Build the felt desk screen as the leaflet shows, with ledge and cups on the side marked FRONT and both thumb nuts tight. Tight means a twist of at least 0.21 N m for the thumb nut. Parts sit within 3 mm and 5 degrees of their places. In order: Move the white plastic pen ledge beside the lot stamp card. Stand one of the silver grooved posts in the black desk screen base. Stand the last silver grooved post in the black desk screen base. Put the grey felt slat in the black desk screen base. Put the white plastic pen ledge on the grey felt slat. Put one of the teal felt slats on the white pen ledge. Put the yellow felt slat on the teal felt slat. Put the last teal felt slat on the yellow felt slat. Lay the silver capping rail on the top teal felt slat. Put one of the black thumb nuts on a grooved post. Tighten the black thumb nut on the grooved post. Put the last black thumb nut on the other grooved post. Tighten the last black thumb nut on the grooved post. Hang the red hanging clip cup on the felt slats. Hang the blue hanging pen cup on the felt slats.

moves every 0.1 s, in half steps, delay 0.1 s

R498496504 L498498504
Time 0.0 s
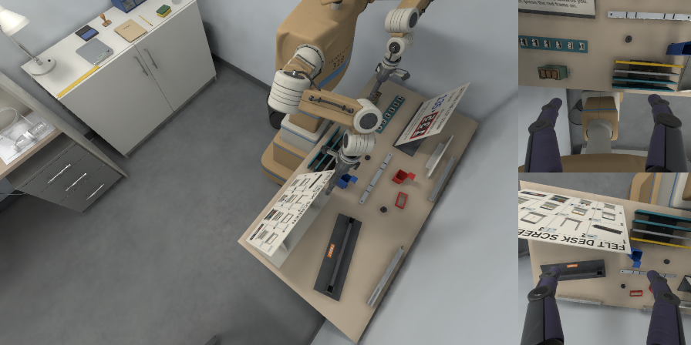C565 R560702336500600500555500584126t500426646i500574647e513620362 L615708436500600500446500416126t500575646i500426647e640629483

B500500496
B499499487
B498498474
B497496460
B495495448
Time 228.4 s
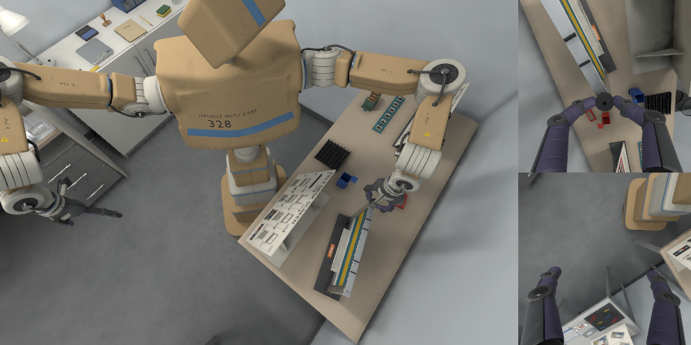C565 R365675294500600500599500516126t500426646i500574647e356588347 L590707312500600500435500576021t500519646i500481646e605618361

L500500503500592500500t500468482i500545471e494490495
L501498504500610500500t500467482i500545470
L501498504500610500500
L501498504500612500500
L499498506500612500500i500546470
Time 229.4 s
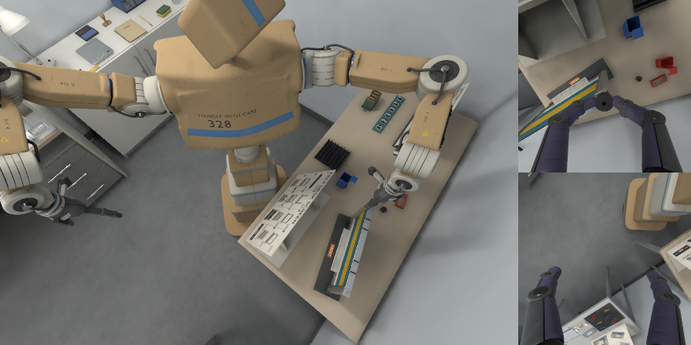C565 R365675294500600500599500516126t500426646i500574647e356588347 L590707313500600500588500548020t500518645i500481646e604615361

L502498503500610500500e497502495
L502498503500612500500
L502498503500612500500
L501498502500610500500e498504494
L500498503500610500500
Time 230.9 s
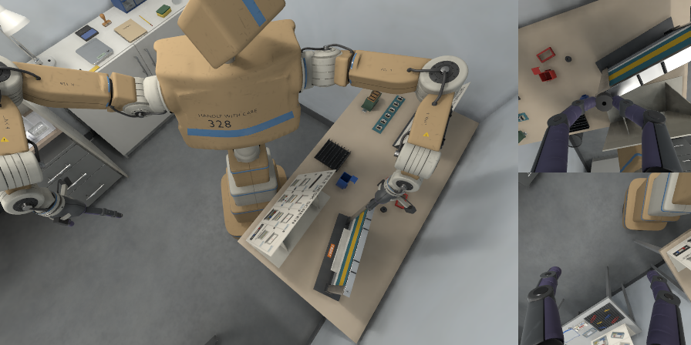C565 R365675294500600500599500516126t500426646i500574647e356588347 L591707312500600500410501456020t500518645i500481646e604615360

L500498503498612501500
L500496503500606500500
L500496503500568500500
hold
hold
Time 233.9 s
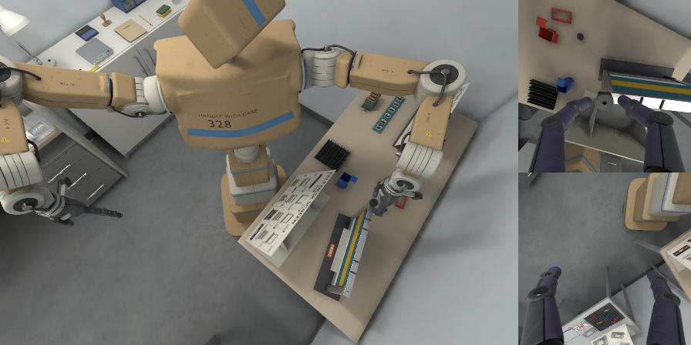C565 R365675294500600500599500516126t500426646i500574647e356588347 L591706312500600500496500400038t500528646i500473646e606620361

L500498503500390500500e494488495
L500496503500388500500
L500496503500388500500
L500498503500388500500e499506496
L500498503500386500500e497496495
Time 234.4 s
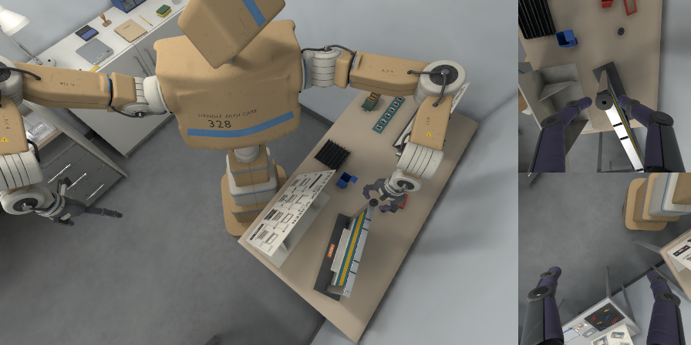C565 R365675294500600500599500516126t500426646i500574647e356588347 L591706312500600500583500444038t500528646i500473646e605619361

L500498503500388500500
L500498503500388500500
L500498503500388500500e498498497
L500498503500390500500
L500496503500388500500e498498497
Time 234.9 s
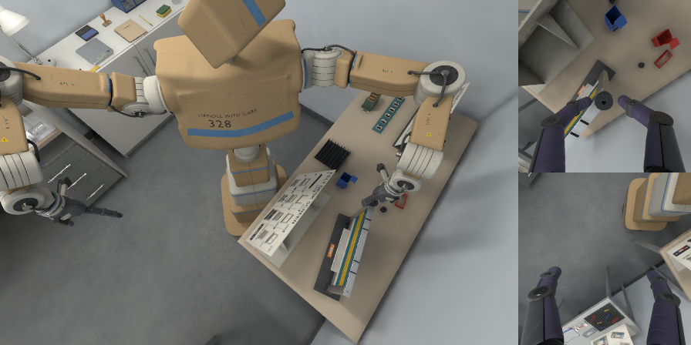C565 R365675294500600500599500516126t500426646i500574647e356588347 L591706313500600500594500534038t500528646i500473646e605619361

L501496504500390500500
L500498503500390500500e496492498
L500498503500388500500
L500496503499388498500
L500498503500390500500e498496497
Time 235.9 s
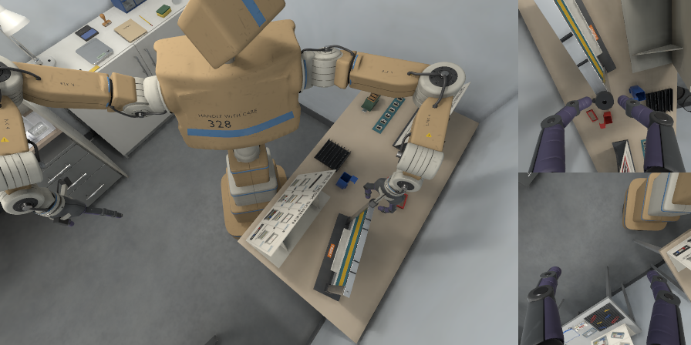C565 R365675294500600500599500516126t500426646i500574647e356588347 L591707313500600501435500576038t500528646i500473646e606620361

L500498503498500501500
hold
L500498503500500500500
hold
hold
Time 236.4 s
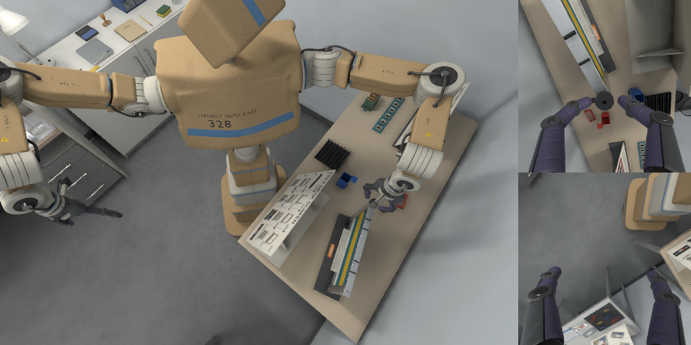C565 R365675294500600500599500516126t500426646i500574647e356588347 L591707313500600500434500575038t500528646i500473646e606621361

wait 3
Lt500489501i500511501
hold
Lt500495500i500504500
Lt500492497i500514495
Lt500481491i500530485
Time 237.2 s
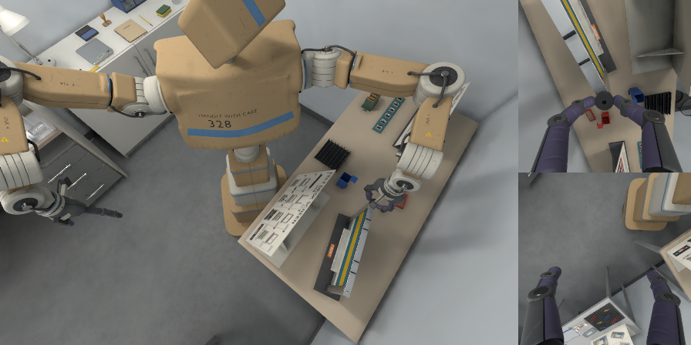C565 R365675294500600500599500516126t500426646i500574647e356588347 L591707313500600500434500575024t500520646i500480647e606621361

Lt500470484i500542474
Lt500468482i500544471
Lt500467482i500545471
hold
hold
Li500545470
L498494501
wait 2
L500494503
hold
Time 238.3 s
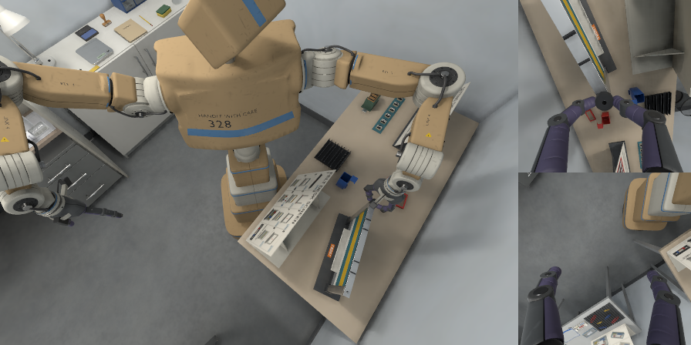C565 R365675294500600500599500516126t500426646i500574647e356588347 L591707313500600500434500575020t500518645i500482646e606621361

hold
L500496503500546500500e494488495
L500496503500592500500
L500496503500610500500
L500496503500610500500
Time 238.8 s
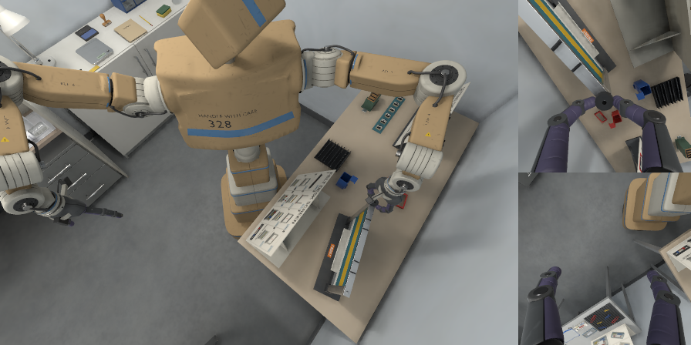C565 R365675294500600500599500516126t500426646i500574647e356588347 L591707313500600500462500593020t500518645i500482646e605619361

L500496503500610500500e493488493
L498496501500612500500
L498496501500612500500
L500496503500610500500e493488493
L500496503500612500500
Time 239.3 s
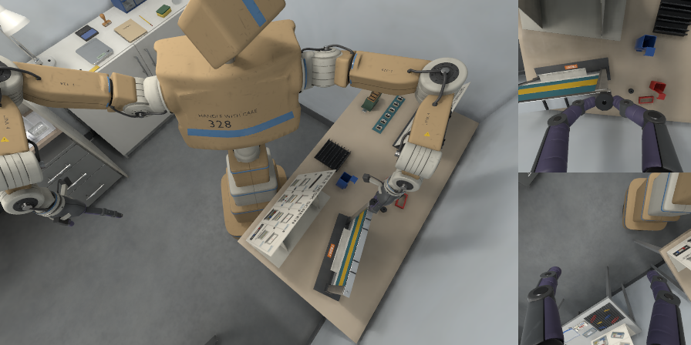C565 R365675294500600500599500516126t500426646i500574647e356588347 L591707312500600500559500581020t500518645i500482646e605617361

L500496503500610500500
L500496503500610500500
L500496503500610500500
L500496503500612500500e499508496
L500496503500612500500
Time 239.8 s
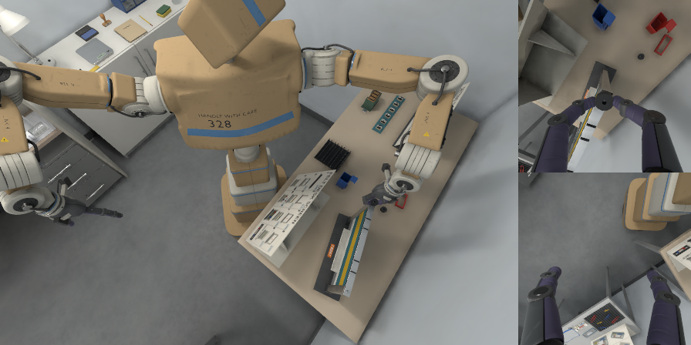C565 R365675294500600500599500516126t500426646i500574647e356588347 L591707312500600500600500491020t500518645i500482646e604614360

L500496503500608500500
L498496501499610498500e498498497
L498496504499612498500
L499496506500612500500
L500496503500612500500e500504497
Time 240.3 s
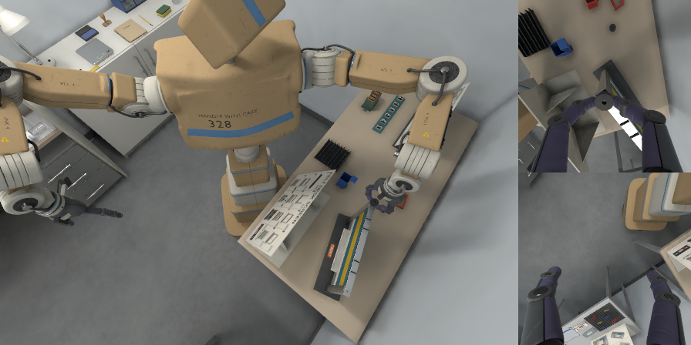C565 R365675294500600500599500516126t500426646i500574647e356588347 L590707312500600500534500406020t500518645i500482646e604615360

L500496503500610500500
L501496504500610500500
L500496503500610500500e498502497
L500496503500610500500
L500496503500610500500
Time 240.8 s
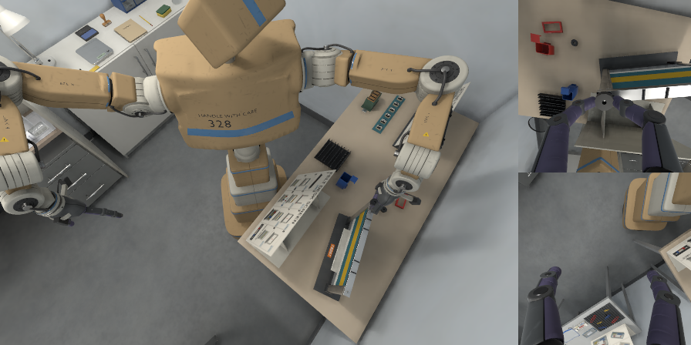C565 R365675294500600500599500516126t500426646i500574647e356588347 L591707313500600500437500422020t500518645i500482646e604616360

L500496503500612500500e500504497
L500496503500610500500
L501496502498610501500
L501496502500604500500
L500496503500566500500
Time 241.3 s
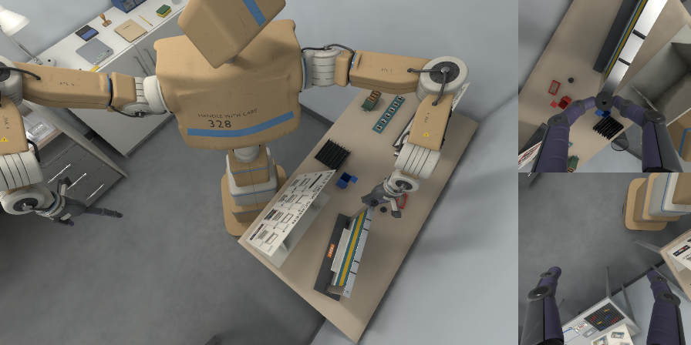C565 R365675294500600500599500516126t500426646i500574647e356588347 L591707313500600500401500513020t500518645i500482646e604615360

hold
hold
L500496503500500500500
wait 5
Lt500483493i500526489
Lt500499500i500501500
Lt500502500i500498500
Lt500504500i500496500
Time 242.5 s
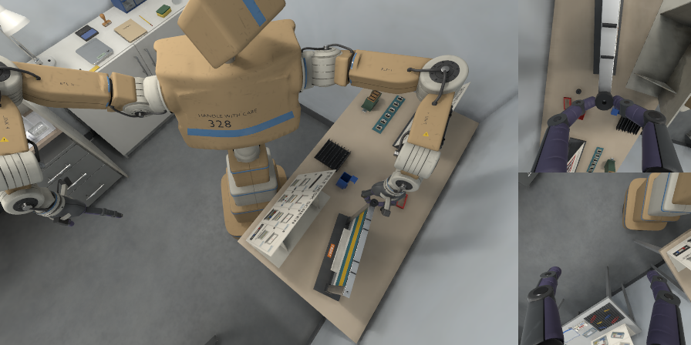C565 R365675294500600500599500516126t500426646i500574647e356588347 L591707313500600500405500532023t500520646i500480647e604615360

Lt500506500i500494500
Lt500507500i500494500
Lt500505500
Lt500502500i500498500
hold
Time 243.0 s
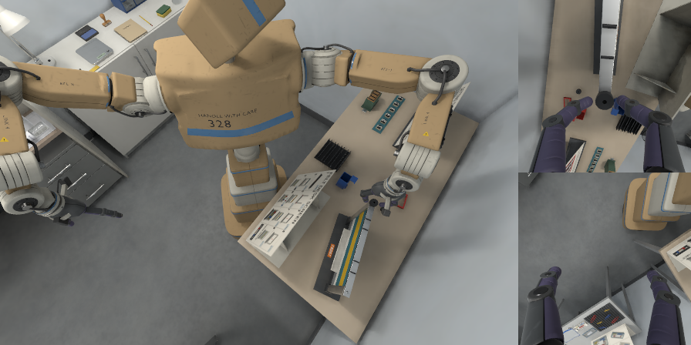C565 R365675294500600500599500516126t500426646i500574647e356588347 L591707313500600500405500532038t500528646i500473647e604615360

hold
L500496503500476500500
L500494503500432500500
L501494504500400500500
L501496502500390500500e500508497
L501496502500390500500
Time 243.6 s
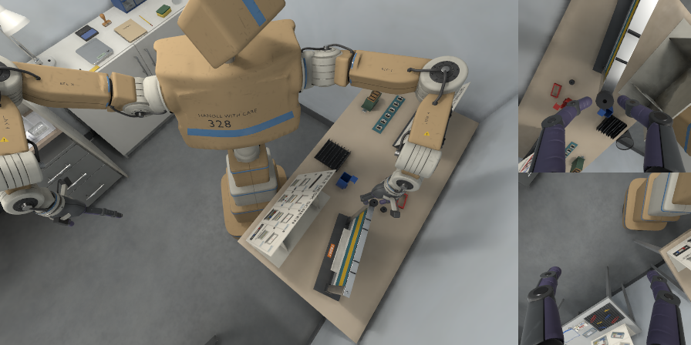C565 R365675294500600500599500516126t500426646i500574647e356588347 L591706313500600500401500489038t500527646i500473647e605616361

L500496503500390500500
L500498503500388500500
L500498503500388500500e499506496
L500498503500388500500
L500498503499390498500
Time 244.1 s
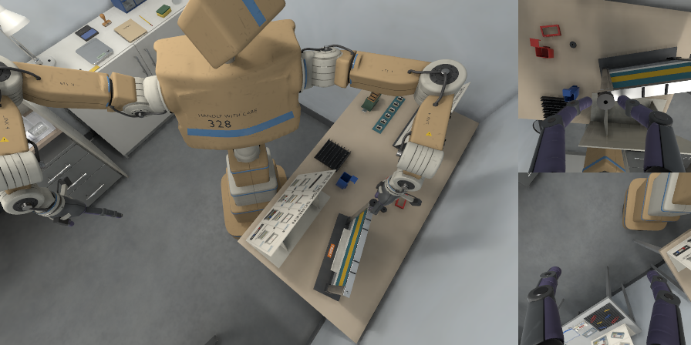C565 R365675294500600500599500516126t500426646i500574647e356588347 L591706313500600500467500405038t500527646i500473647e605619361

L500498503500390500500e497500495
L500496503500390500500
L500496503500388500500e495498493
L500498503500388500500
L500498503500388500500e495496493
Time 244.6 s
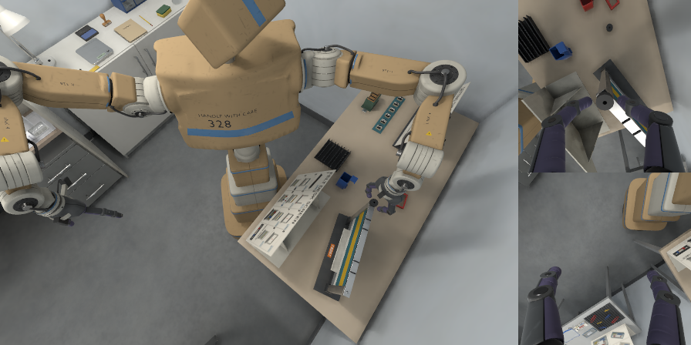C565 R365675294500600500599500516126t500426646i500574647e356588347 L591706313500600500564500423038t500527646i500473647e606619361

L500498503500388500500
L498496501500390500500
L500496503500390500500e497498495
L500498503500390500500e494490495
L500498503500388500500
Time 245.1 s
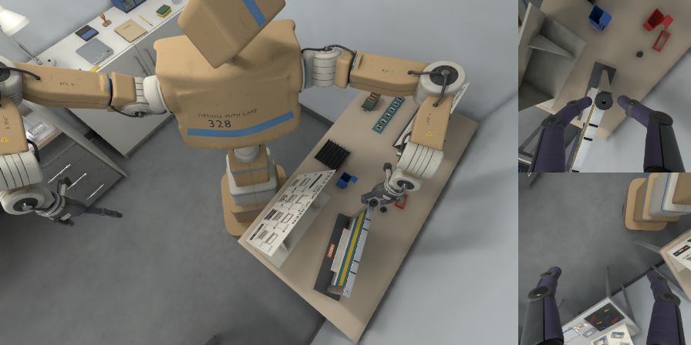C565 R365675294500600500599500516126t500426646i500574647e356588347 L591706313500600500599500515038t500527646i500473647e605619361

L500498503500388500500e498500497
L500496503500388500500
L500496503500388500500e498498497
L500498503500388500500
L500498503498388501500e498498497
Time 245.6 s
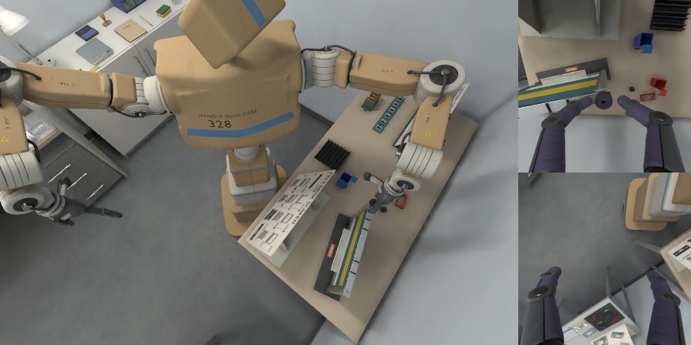C565 R365675294500600500599500516126t500426646i500574647e356588347 L591706313500600501538499593038t500527646i500473647e605619361

L500498503500390500500
L500498503499390498500
L500500503499388498500e500508497
L500502503500412500500
L500500503500456500500
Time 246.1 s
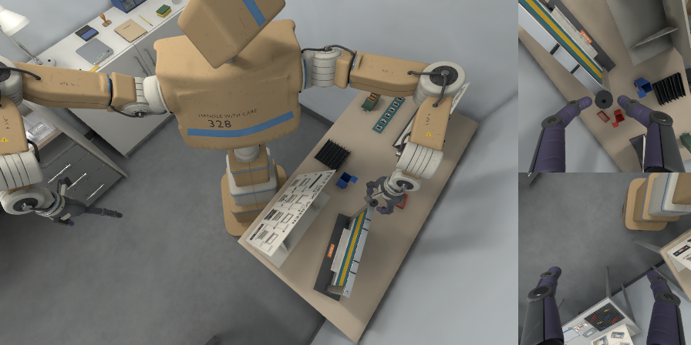C565 R365675294500600500599500516126t500426646i500574647e356588347 L591706313501600500441500581038t500527646i500473647e606620361

hold
hold
L501496502498500501500
hold
L500498503
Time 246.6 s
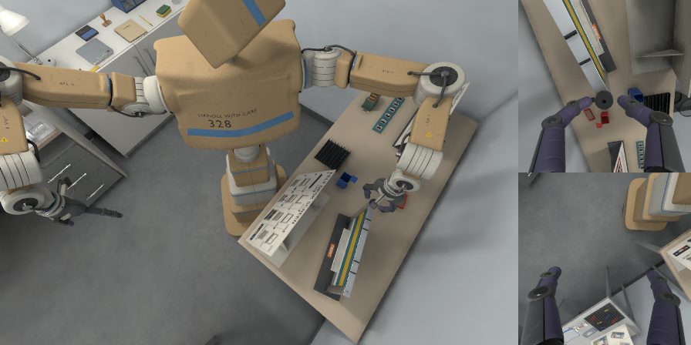C565 R365675294500600500599500516126t500426646i500574647e356588347 L591707313500600500433500574038t500527646i500473647e606620361

hold
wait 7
Lt500489500i500511500
Lt500496499i500506498
Lt500485495i500523492
Lt500499500i500500501
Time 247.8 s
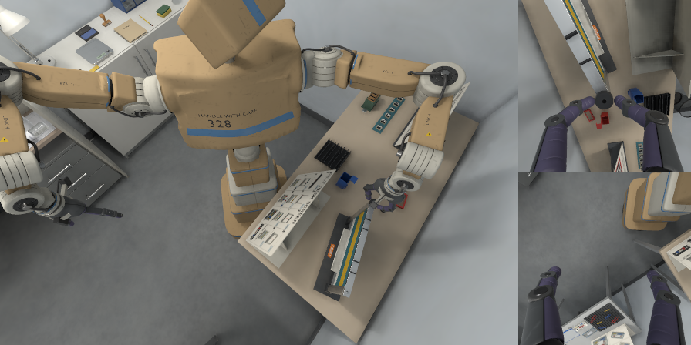C565 R365675294500600500599500516126t500426646i500574647e356588347 L591707313500600500433500574025t500521645i500479646e606621361

L500498503t500487497i500516495
Lt500475490i500533484
Lt500468482i500545470
hold
Lt500468482i500546470
Lt500469483
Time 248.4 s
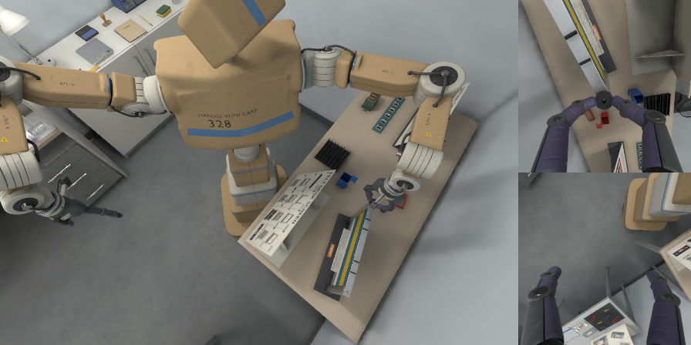C565 R365675294500600500599500516126t500426646i500574647e356588347 L591707313500600500433500574020t500517645i500481646e606621361

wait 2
L501498502500546500500
L501498502500592500500e493488493
L500498503500610500500
L500498503500610500500
L501498502500612500500
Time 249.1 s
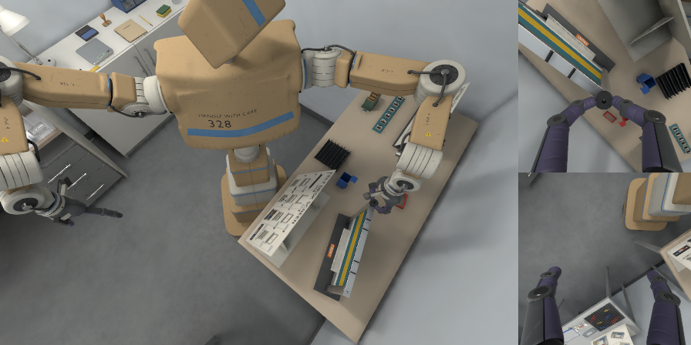C565 R365675294500600500599500516126t500426646i500574647e356588347 L591707313500600500491500600020t500517645i500481646e605619361

L501498502500610500500
L500498503500610500500e491486491
L500498503502612499500
L500498503500612500500
L500498503500612500500
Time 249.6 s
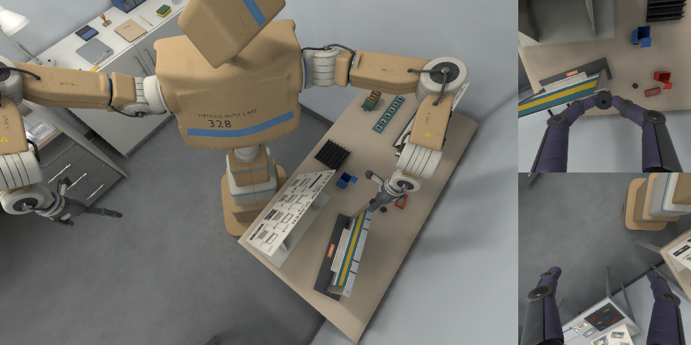C565 R365675294500600500599500516126t500426646i500574647e356588347 L591707312500600500580500560020t500517645i500481646e604616360

L500498503500612500500
L500498503500612500500
L500498503500612500500e497502495
L500498503499610498500
L500498503499612498500
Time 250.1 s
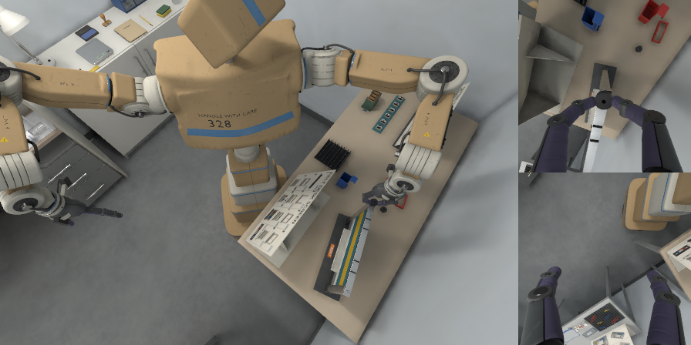C565 R365675294500600500599500516126t500426646i500574647e356588347 L591707312500600500592500461020t500517645i500481646e604615360

L500498503500610500500e498504494
L500498503500612500500
L501498504500610500500
L500498503500612500500e498500497
L500498503500612500500
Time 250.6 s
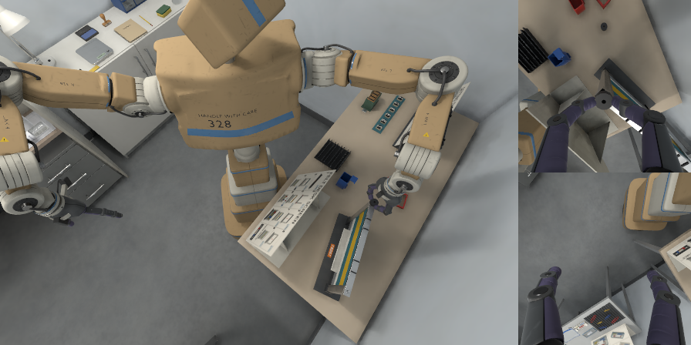C565 R365675294500600500599500516126t500426646i500574647e356588347 L591707312500600500515500401020t500517645i500481646e604615360

L501498504500610500500
L501498504498612501500e502506499
L500498503498612501500
L501498504500610500500
L500498503500612500500
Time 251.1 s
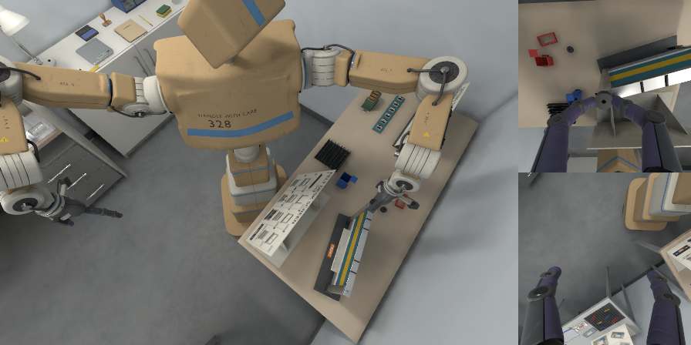C565 R365675294500600500599500516126t500426646i500574647e356588347 L590707313500600500430500429020t500517645i500481646e604616360

L500498503500612500500e500506497
L501498502498612501500
L502498503498604501500
L500498503500564500500
L500498503500524500500
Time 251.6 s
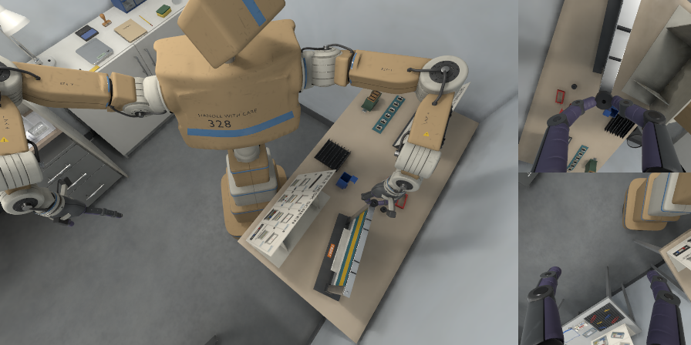C565 R365675294500600500599500516126t500426646i500574647e356588347 L591707313500600500404500528020t500517645i500481646e604615360

hold
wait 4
Lt500484493i500526488
Lt500501500i500501500
Lt500502500i500498500
Lt500503500i500496500
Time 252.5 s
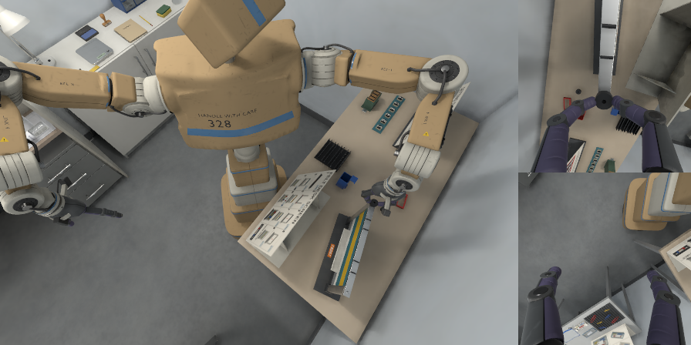C565 R365675294500600500599500516126t500426646i500574647e356588347 L591707313500600500405500532023t500520645i500480646e604615360

Lt500506500i500494500
Lt500507500i500493500
Lt500505501i500496501
hold
hold
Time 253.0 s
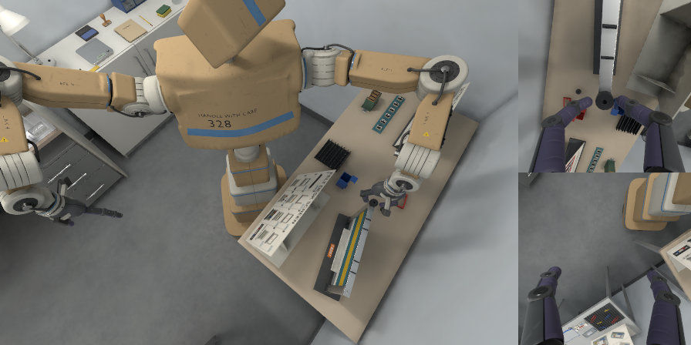C565 R365675294500600500599500516126t500426646i500574647e356588347 L591707313500600500405500532038t500527646i500473647e604615360

hold
L500496503500476500500
L500494503500432500500
L500494503500400500500
L501496502500392500500
L501498502500388500500
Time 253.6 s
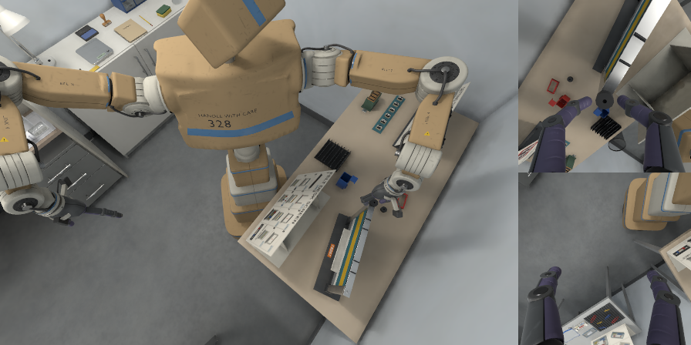C565 R365675294500600500599500516126t500426646i500574647e356588347 L591707313500600500405500470038t500527646i500473647e605617361

L500498503500388500500e498508494
L500498503500390500500
L500498503500390500500
L500498503500390500500
L500496503500388500500e495498493
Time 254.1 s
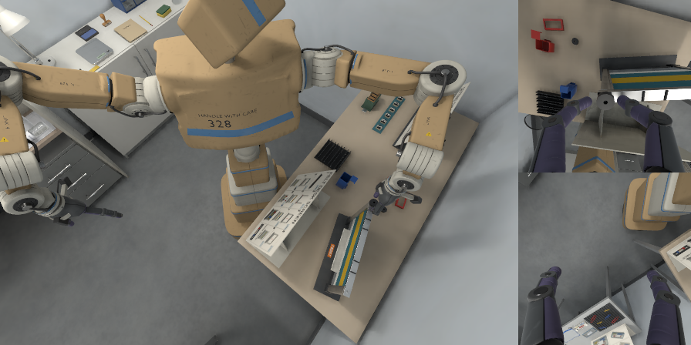C565 R365675294500600500599500516126t500426646i500574647e356588347 L591707313500600500467500406038t500527646i500473647e606619361

L500498503502388499500
L498496501500388500500e495496493
L498498501500390500500
L500498503500388500500e497498495
L501498504500388500500
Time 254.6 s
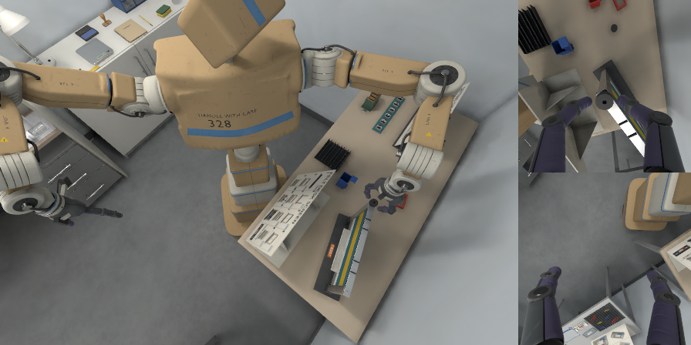C565 R365675294500600500599500516126t500426646i500574647e356588347 L591707312500600500572500431038t500527646i500473647e605619361

L500496503500390500500e498500497
L500498503500388500500
L500498503500388500500e495496493
L500498503500390500500
L500496503500388500500e497500495
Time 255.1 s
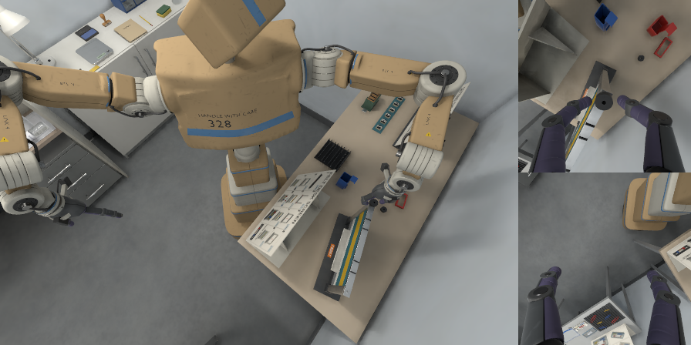C565 R365675294500600500599500516126t500426646i500574647e356588347 L591707312500600500597500525038t500527646i500473647e605619361

L500498503500386500500e495498493
L500498503500390500500
L500496500500390500500e498500497
L500498503500388500500
L500498503500390500500e498496497
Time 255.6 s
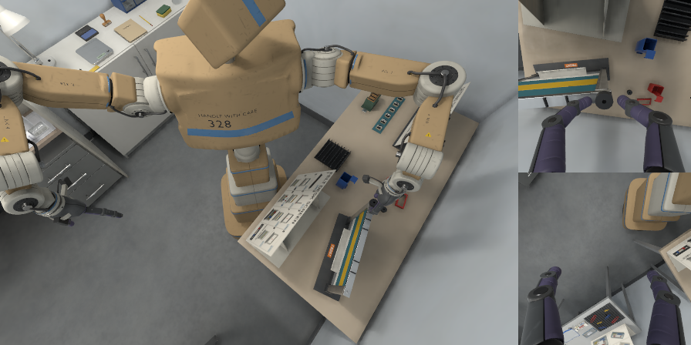C565 R365675294500600500599500516126t500426646i500574647e356588347 L591707312500600500527500596038t500527646i500473647e605620361

L501498504500390500500
L500498503499388498500
L500502503499390498500e500510497
L501502502498414501500
L501500502498456501500
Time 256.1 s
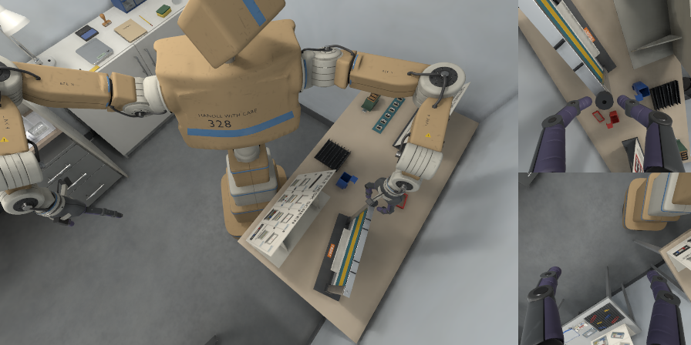C565 R365675294500600500599500516126t500426646i500574647e356588347 L591707312500600500437500578038t500527646i500473647e606621361

L500498503500488500500
hold
hold
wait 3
Lt500489500i500511500
Lt500492498i500513496
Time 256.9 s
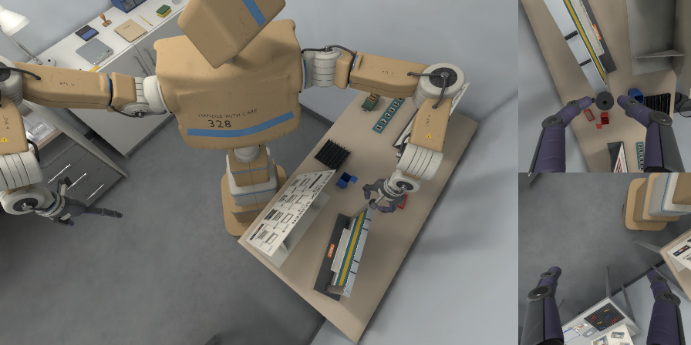C565 R365675294500600500599500516126t500426646i500574647e356588347 L591707312500600500433500574037t500527646i500473647e606621361

Lt500497500i500505500
Lt500498499i500504499
Lt500483494i500521492
Lt500471487i500538479
Lt500466482i500545470
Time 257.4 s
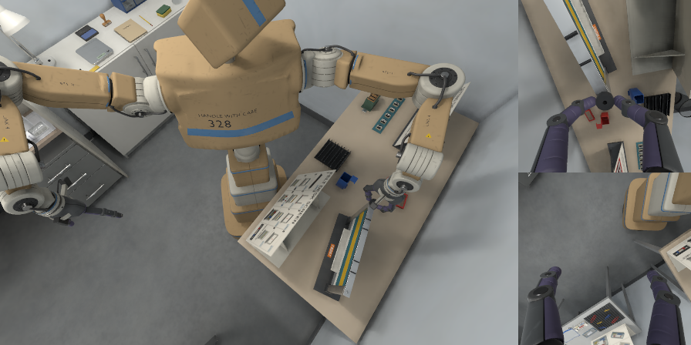C565 R365675294500600500599500516126t500426646i500574647e356588347 L591707312500600500433500574022t500519645i500481646e606621361

Lt500468482i500545470
Lt500468482i500546470
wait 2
L500496503500546500500
L500496503500592500500
L500496503500608500500e494486495
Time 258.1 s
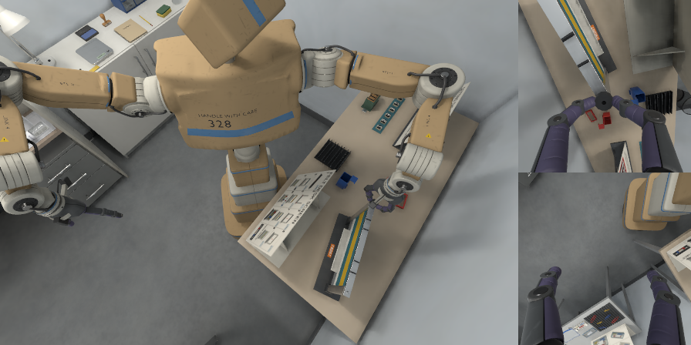C565 R365675294500600500599500516126t500426646i500574647e356588347 L591707312500600500451500587020t500518645i500481646e606621361

L500496503500610500500
L500496503500612500500
L500496503500614500500
L500496503500610500500e493488493
L500496503500610500500
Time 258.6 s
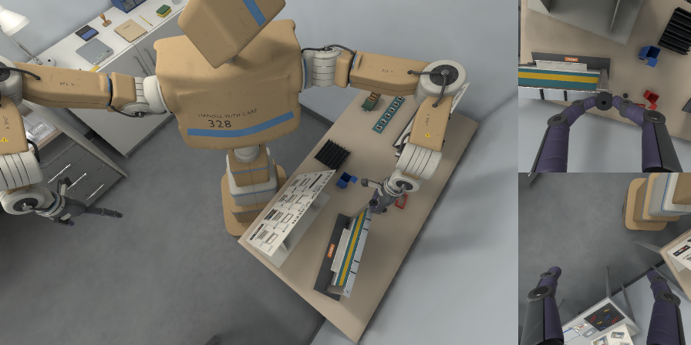C565 R365675294500600500599500516126t500426646i500574647e356588347 L591707312500600500549500587020t500518645i500481646e605618361

L500496503500612500500
L500496503500610500500e490484493
L500496503502612499500e493492493
L500496503500612500500
L501496502500610500500
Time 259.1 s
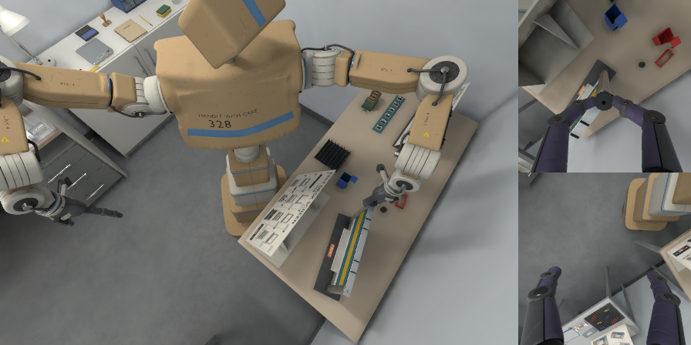C565 R365675294500600500599500516126t500426646i500574647e356588347 L591707312500600500600500501020t500518645i500481646e604616360

L501496502499610498500e498504494
L500496503499610498500
L500498503500612500500
L500496503500612500500
L500496503500614500500e498500497
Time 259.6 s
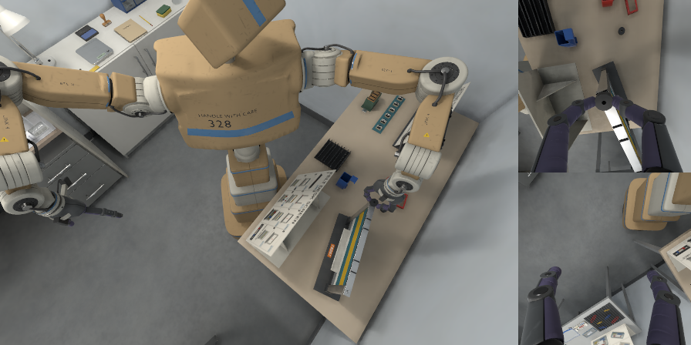C565 R365675294500600500599500516126t500426646i500574647e356588347 L591708312500600500554500416020t500518645i500481646e604615360

L500496503500614500500
L500496503500610500500e499506496
L500496503500610500500
L500498503498612501500
L500496503498612501500e499500498
